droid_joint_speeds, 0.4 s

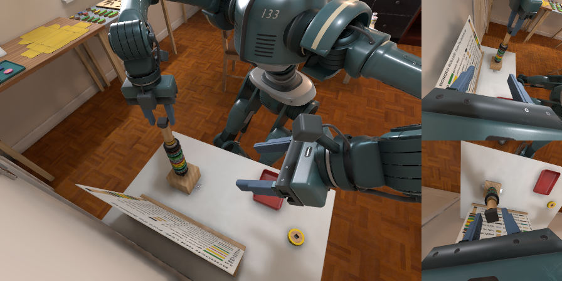R joints 114 -2 -107 65 -61 85 12, 489 59 349, 0 0 -100, -78 63 0, 43. L joints 65 89 -49 104 133 -70 130, 429 332 409, 35 -71 -61, -90 -44 -1, 74. Torso joints 375. Base. Camera 580 454 728, -31 -53 -79, -80 59 -8

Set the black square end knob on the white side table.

[0.00, 0.00, 0.00, 0.00, 0.00, 0.00, 0.01, 0.87, 0.00, 0.00, 0.00, 0.00, 0.00, 0.00, 0.00, 0.33, 0.000, 0.000, 0.000, 0.000]
